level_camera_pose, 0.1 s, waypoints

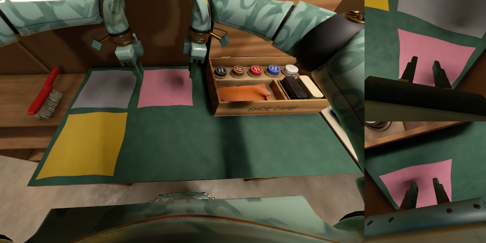R 39 329 425, -10 99 -2, 4 -2 -100, 34. L -171 330 415, 10 99 -1, -4 1 100, 35. Base. Head -3 60. Camera 1198, 0 87 50, 100 0 0
R510582356490599498504498400034 L457583354510599499496501600035 B500500500 E500500

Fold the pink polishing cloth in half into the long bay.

R507592362490600498504498400034 L456593359509600499495501600035
